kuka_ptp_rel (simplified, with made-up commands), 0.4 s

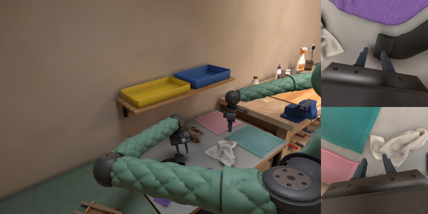R joints 95 61 -104 120 87 -80 19, 659 -301 133, 0 0 -100, -64 77 0, 44. L joints 82 35 -94 105 90 -77 35, 720 37 78, -10 -14 -98, 55 82 -17, 38. Torso joints 647. Camera -49 678 856, 75 -50 -43, -57 -82 -6

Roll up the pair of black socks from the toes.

R: PTP_REL {A1 0.02, A2 -0.09, A3 0.01, A4 0.02, A5 -0.01, A6 -0.06, A7 0.11}
L: PTP_REL {A1 1.52, A2 -2.06, A3 -1.80, A4 1.56, A5 -4.07, A6 -2.60, A7 4.55}
L: GRIP(40.8)
